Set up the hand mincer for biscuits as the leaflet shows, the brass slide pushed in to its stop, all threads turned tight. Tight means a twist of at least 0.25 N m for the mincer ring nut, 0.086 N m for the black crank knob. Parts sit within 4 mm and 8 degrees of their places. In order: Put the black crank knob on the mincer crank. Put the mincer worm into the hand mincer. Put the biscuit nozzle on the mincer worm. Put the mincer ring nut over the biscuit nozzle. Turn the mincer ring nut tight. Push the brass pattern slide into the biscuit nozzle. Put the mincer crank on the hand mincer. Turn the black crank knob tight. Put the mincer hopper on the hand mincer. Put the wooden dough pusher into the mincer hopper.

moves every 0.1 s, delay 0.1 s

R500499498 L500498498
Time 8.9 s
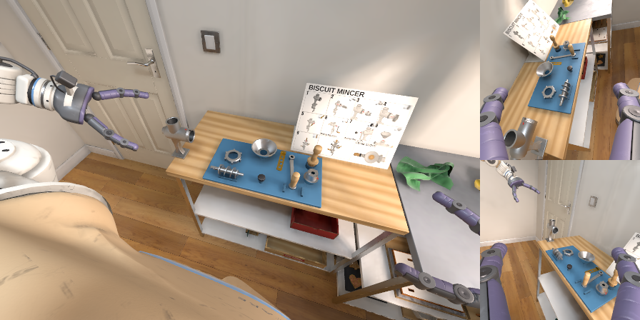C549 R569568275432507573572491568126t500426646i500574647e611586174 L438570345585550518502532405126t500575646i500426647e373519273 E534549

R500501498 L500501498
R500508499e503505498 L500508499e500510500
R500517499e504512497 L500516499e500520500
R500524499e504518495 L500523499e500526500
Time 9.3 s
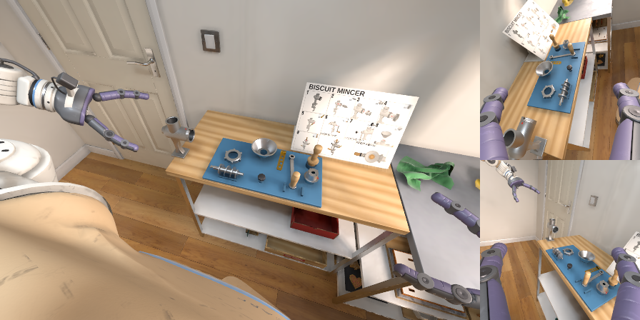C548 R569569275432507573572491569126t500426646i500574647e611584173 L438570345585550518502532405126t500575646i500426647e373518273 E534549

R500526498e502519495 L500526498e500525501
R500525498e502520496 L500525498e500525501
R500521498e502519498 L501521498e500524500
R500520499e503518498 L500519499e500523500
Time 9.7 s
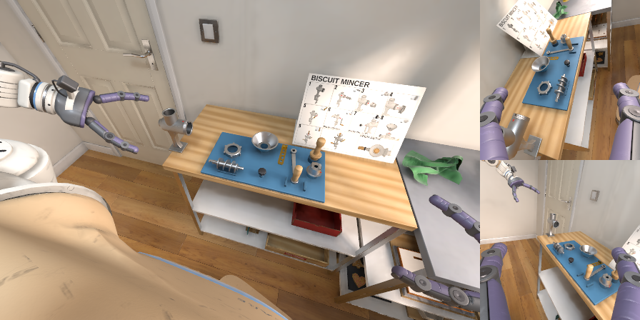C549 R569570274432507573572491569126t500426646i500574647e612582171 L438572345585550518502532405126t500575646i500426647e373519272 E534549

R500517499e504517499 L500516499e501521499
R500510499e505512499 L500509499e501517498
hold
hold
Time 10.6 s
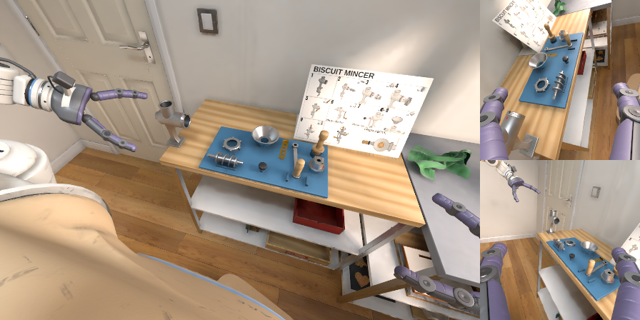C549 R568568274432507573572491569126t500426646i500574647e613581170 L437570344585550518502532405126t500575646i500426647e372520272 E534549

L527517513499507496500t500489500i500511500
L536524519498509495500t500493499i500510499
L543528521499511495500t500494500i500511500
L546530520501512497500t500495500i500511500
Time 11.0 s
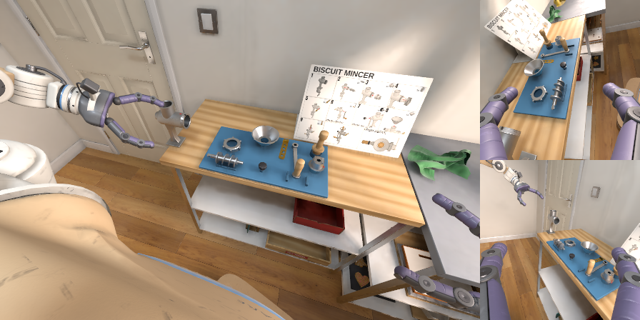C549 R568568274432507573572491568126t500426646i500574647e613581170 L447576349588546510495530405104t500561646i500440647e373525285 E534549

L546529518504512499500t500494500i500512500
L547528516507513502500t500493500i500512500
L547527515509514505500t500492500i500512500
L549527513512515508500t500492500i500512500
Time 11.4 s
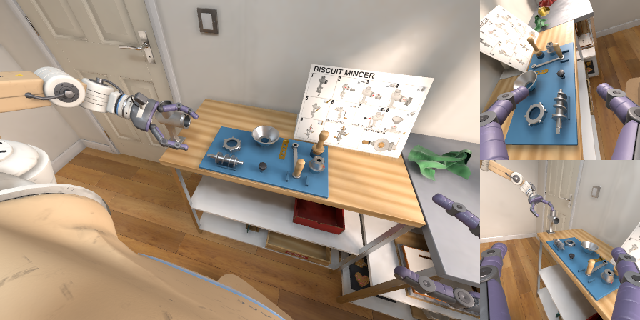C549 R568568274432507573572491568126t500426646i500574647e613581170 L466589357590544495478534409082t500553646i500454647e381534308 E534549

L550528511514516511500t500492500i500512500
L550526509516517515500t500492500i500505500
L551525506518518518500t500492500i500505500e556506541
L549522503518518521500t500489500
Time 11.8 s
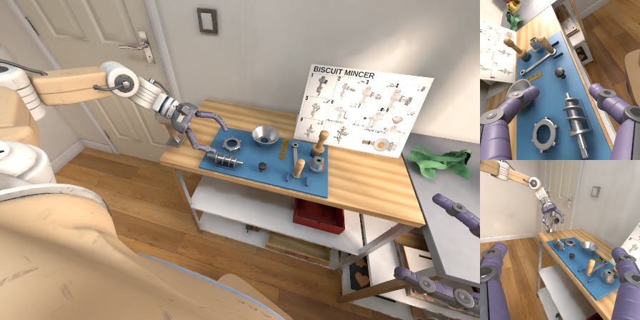C549 R568568274432507573572491568126t500426646i500574647e613581169 L486602362580558484452545424059t500543646i500467647e399543327 E534549

L546520501518518524500t500498500i500505499
L541518498517517525500t500490498i500518496
L536516496515515525500t500497499i500504499
L533514495514514525500t500487498i500513497
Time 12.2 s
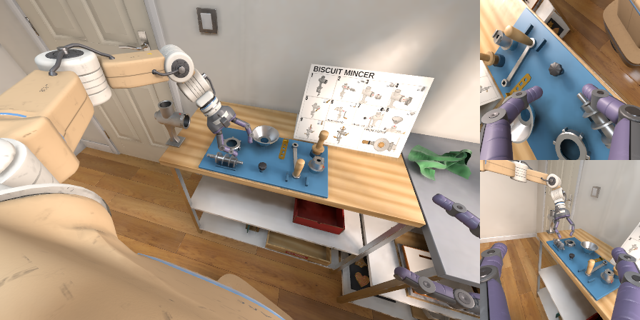C549 R568568274432507573572491568126t500426646i500574647e613581169 L504612363553583483422540452045t500535646i500473646e425541340 E534549

L532513495513513525500t500499501i500491502
L531512494512512526500t500501501
L525510494510510523500e587487479
L519507494508508518500e571491474
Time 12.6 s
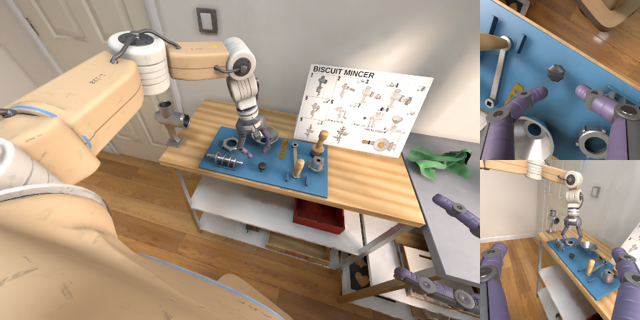C549 R568568274432507573572491568126t500426646i500574647e613581169 L516618362518598493405516475037t500529646i500475646e459536341 E534549

L511504496506505511500
L504501497
hold
hold
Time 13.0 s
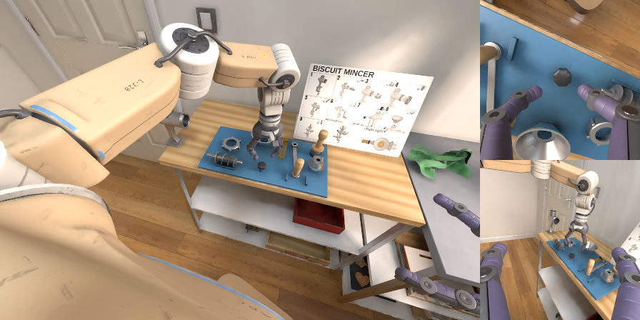C549 R568568274432507573572491568126t500426646i500574647e612581170 L521620361500600500401500483044t500530646i500470647e477533334 E534549

L499500499
hold
hold
L496507498500502500500
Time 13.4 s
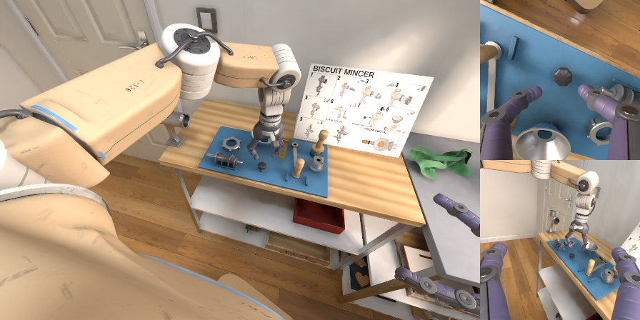C549 R568568273432507573572491569126t500426646i500574647e612581169 L522620361500600500401500483044t500530646i500470647e478533333 E534549

L495516498500503500500
L495522498500504500500
L496522499500503500500t500495500i500505500
L497519499
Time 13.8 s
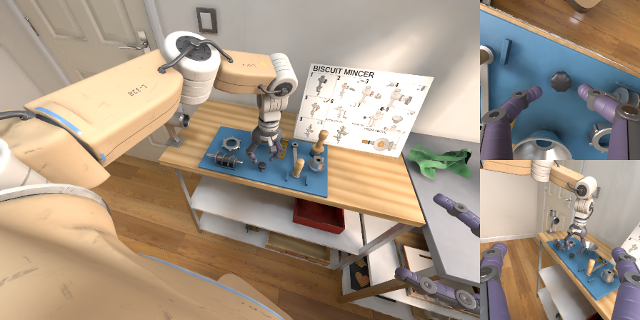C549 R568568274432507573572491569126t500426646i500574647e613581169 L521626360500600500401500487044t500530646i500470647e478536334 E534549

L498515499t500495500i500505500
L498509499t500495500i500505500
Lt500495500i500505500
Lt500495500i500505500
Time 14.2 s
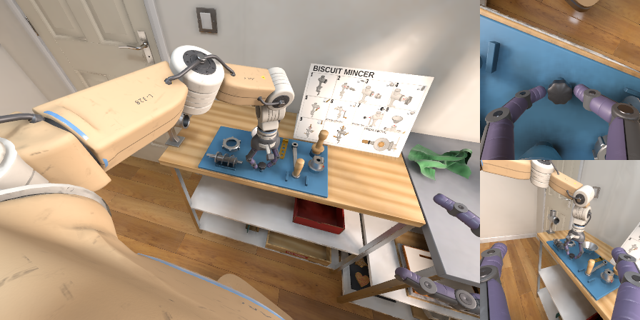C549 R568568273432507573572491568126t500426646i500574647e612581169 L520633360500600500401500488032t500524646i500476647e479541333 E534549

Lt500495500i500505500
Lt500495498i500508497
Lt500486494i500522491
Lt500477489i500534482
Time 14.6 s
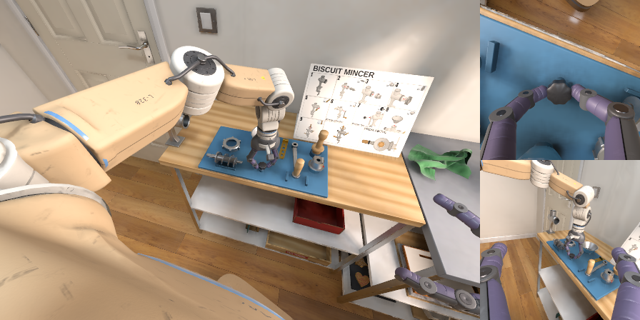C549 R568568273432507573572491569126t500426646i500574647e613581169 L520633360500600500401500488026t500521646i500479647e479541333 E534549

Lt500475488i500536481
hold
L498496499t500476489
L498486499
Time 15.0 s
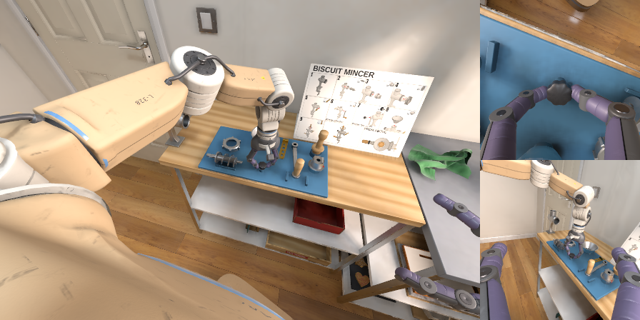C549 R568568273432507573572491569126t500426646i500574647e612581169 L520633360500600500401500488023t500519645i500480646e479541333 E534549

L498476499
L498471499
L498475498
L499484499
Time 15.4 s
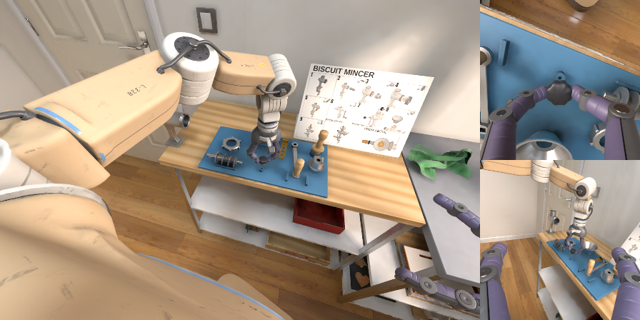C549 R568568273432507573572491569126t500426646i500574647e613581169 L520624360500600500401500488023t500519645i500480646e477536334 E534549

L498493499
hold
L498499499
hold
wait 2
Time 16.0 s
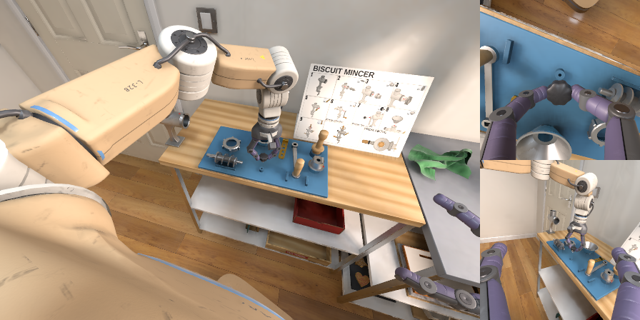C549 R568568274432507573572491569126t500426646i500574647e612581169 L520621360500600500401500488023t500519645i500480646e476533334 E534549

L497498498
hold
hold
hold
L494490502498496494500
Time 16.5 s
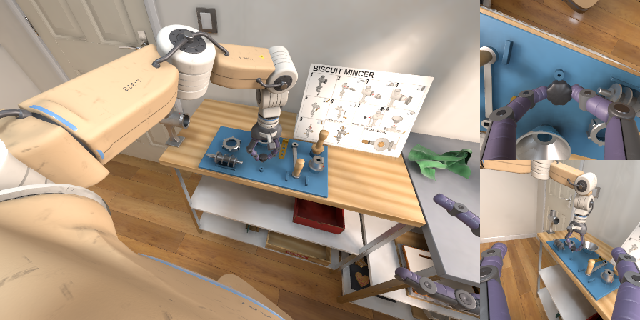C549 R568568273432507573572491569126t500426646i500574647e613581169 L520621360500600500401500488023t500519645i500480646e476533334 E534549

L489479505495490487500
L484467508494485480500
L481458510495482476500e421491516
L479451511497481473500
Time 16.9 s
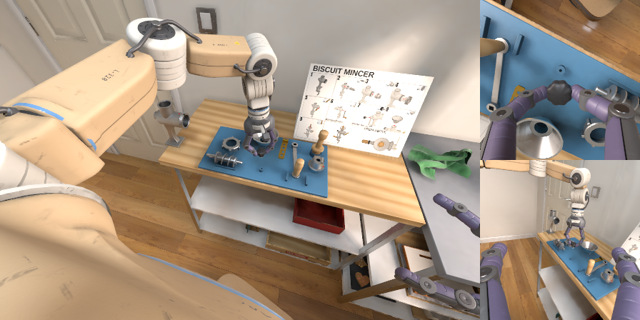C549 R567568273432507573572491569126t500426646i500574647e612581169 L517614362516599496404514475023t500519645i500480646e460531340 E534549

L478448510499482473500
L477447510501484473500
L479449509503487474500
L483458508504491479500
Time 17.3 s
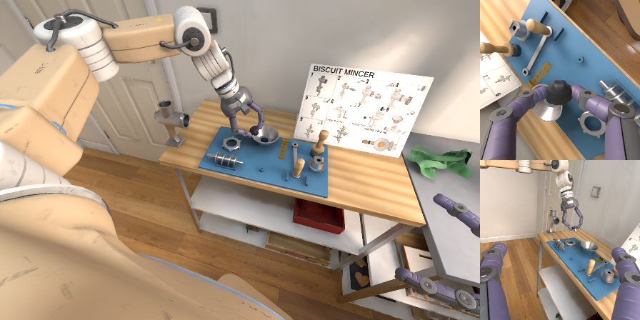C549 R568568273432507573572491569126t500426646i500574647e613581169 L510593367551586504425546453023t500519645i500480646e426530340 E534549

L488470505503495485500
L494484502502498492500
hold
hold
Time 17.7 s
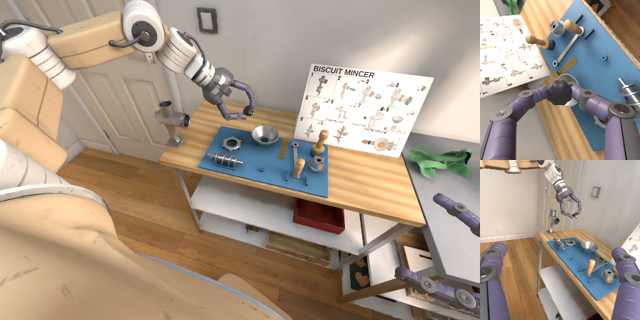C549 R568568274432507573572491569126t500426646i500574647e613581170 L505580370568572513442564449023t500519645i500480646e410532334 E534549

hold
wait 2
L501498499
hold
L501498499
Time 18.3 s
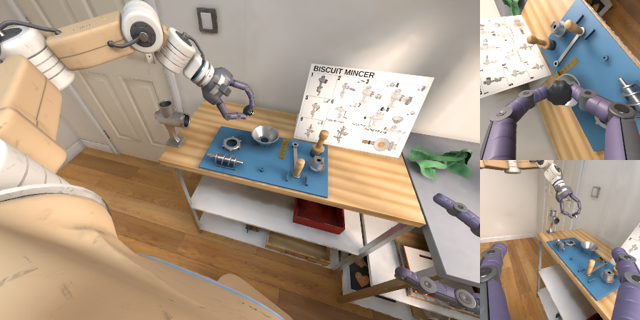C549 R568568274432507573572491568126t500426646i500574647e613581169 L505580370568572513442564450023t500519645i500480646e409533334 E534549

hold
hold
hold
B501502501
B503509505
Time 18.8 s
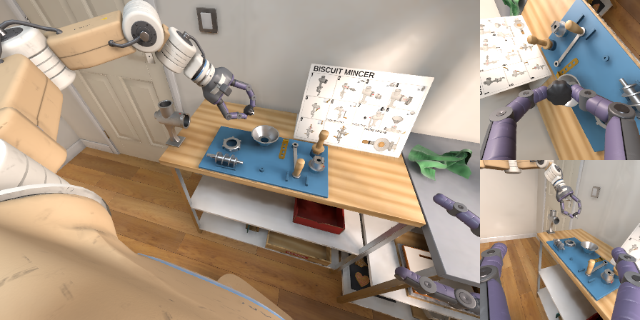C549 R568568274432507573572491569126t500426646i500574647e613581169 L506580370568572513442564450023t500519645i500480646e410532334 E534549

B507519510
B511529515
B514539520
B516547524
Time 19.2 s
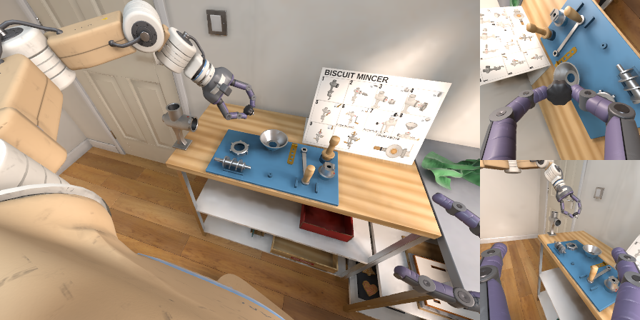C548 R568568274432507573572491569126t500426646i500574647e613581168 L505580370568572513442564450023t500519645i500480646e411533334 E534549

B519554528
B521560531
B521563532
B522567534
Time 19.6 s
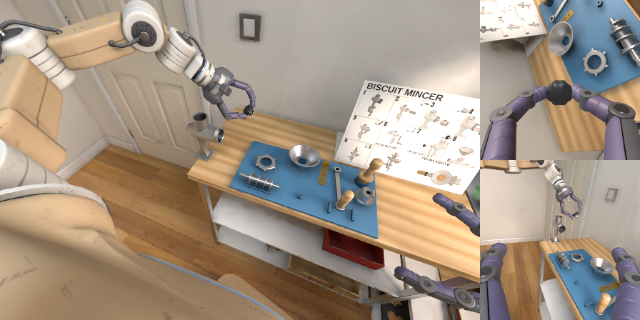C549 R568568274432507573572491569126t500426646i500574647e614581166 L506580370568572513442564450023t500519645i500480646e413533333 E534549

B522567534
B523566534
B522563532
B521560531
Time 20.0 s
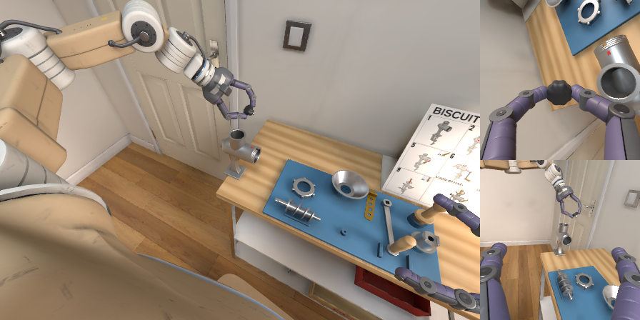C549 R568568274432507573572491569126t500426646i500574647e614581165 L506580370568572513442564450023t500519645i500480646e413532332 E534549

B518552527
L501497496500500500500 B516546524
B513538520
B509528514
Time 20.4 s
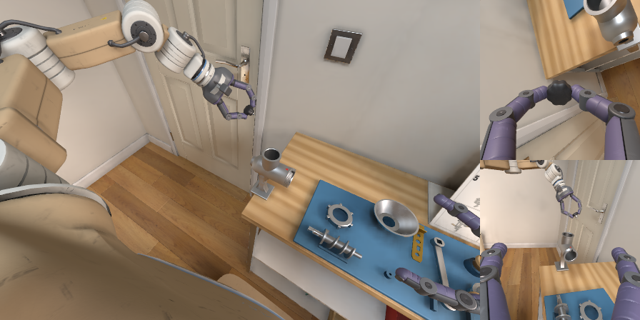C549 R568568273432507573572491569126t500426646i500574647e614581166 L506580369569572513442564449023t500519645i500480646e412532332 E534549

B506517509
B503508504
hold
hold
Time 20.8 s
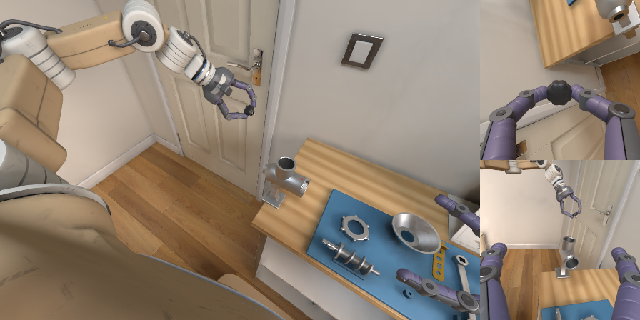C549 R568568273432507573572491569126t500426646i500574647e613581168 L506580369568572513442564450023t500519645i500480646e410532334 E534549

hold
hold
hold
hold
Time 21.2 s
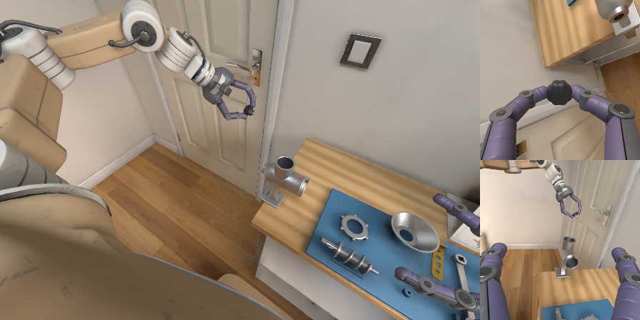C549 R568568274432507573572491569126t500426646i500574647e613581169 L506580370568572513442564449023t500519645i500480646e410532334 E534549

hold
E492500
E468500
E435500
E401500
E379500
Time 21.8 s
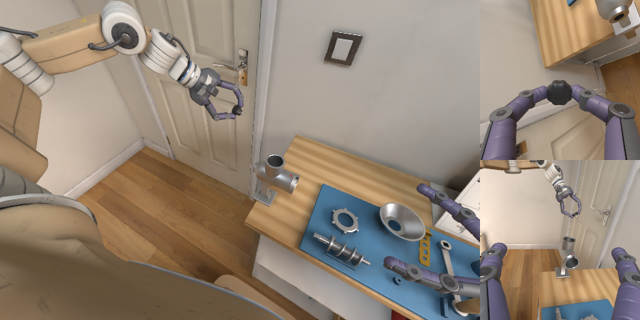C549 R563568280425507566565491575126t500426646i500574647e619581181 L491580370567572519448564444023t500519645i500480646e400532324 E528549

E375500
E390500
E420500
hold
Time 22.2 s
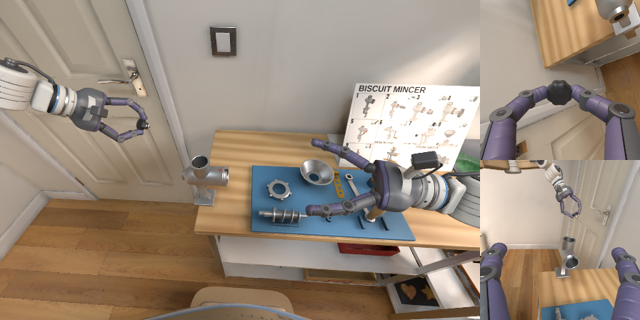C549 R531568304403507522521491597126t500426646i500574647e627581243 L426580348549572549480564426023t500519645i500480646e366532265 E500549

hold
hold
hold
hold
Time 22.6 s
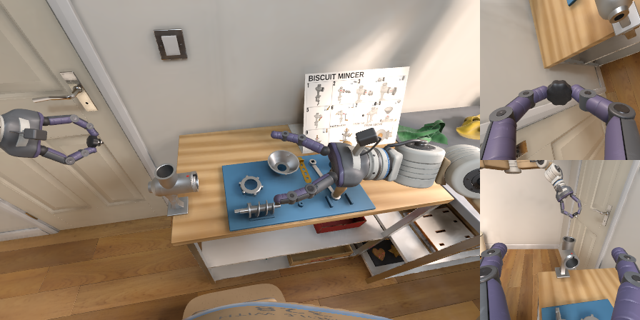C549 R519568308400507506506491599126t500426646i500574647e623581263 L408580335541572556492564424023t500519645i500480646e362532244 E491549

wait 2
R505505503498495503500t500512500i500488500
R511512507495490506500
R517522512493484508500t500511499i500489499
R520530515493480509500t500507499i500490499
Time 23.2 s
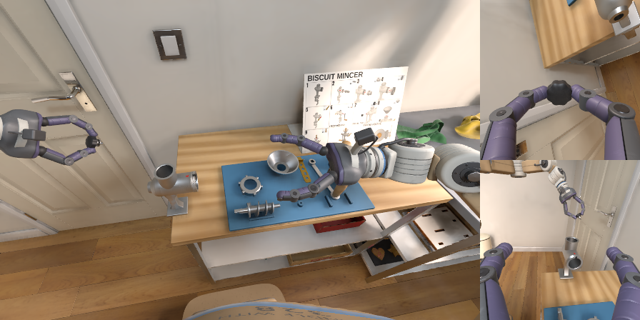C549 R521570309400503499499494600112t500435647i500564647e623581264 L408580335541572556493564424023t500519645i500480646e362532244 E491549

R519537516496479505500t500506500i500489500
R517540516500481499500t500506500i500488500
R513541515504484490500t500506500i500488500
R509541513508488483500t500507500i500488500
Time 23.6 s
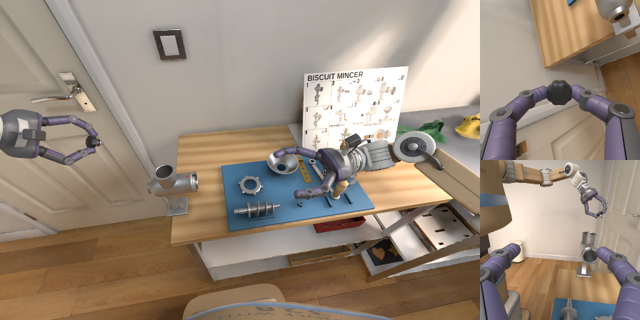C549 R528585315404495472472499596092t500443646i500552647e616575282 L408580335541572556492564423023t500519645i500480646e362532243 E491549

R505538510511492479500t500507500i500488500e484463535
R503536508512495476500t500508500i500495500e492470521
R500533505512497474500t500508500i500495500e496480511
R498530503511498474500t500508500i500496500
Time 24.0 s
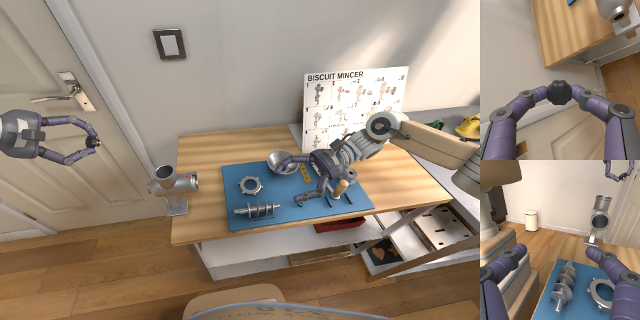C549 R531602320411523461459496591070t500452646i500539647e610561297 L408580335541572556493564424023t500519645i500480646e362532243 E491549

R496527502511500475500t500508500
R495525502510501475500t500501500i500496500
R494523502510502475500t500509499i500484497
R494521501509502477500t500502500i500498500
